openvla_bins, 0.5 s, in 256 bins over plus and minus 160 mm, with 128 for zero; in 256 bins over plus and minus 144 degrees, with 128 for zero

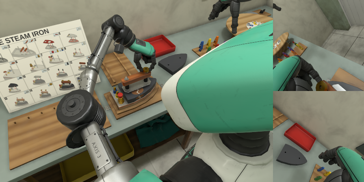R 325 -256 691, 2 66 75, -45 -66 60, 96, tips 15 -12 123, 21 106 124, 4 106 125, -13 107 122, -28 104 102. L 39 -93 755, 8 66 75, -100 9 2, 10, tips 15 -28 124, 16 -64 125, 7 -44 72, -10 -40 65, -21 -39 58. Base. Camera 655, -2 -67 -75

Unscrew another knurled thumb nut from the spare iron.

128 128 128 128 128 128 255 128 128 128 128 128 128 128 128 128 128 128 128 128 128 128 126 128 127 127 101 98 0 128 131 129 127 126 129 128 128 125 128 128 125 129 127 126 128 128 128
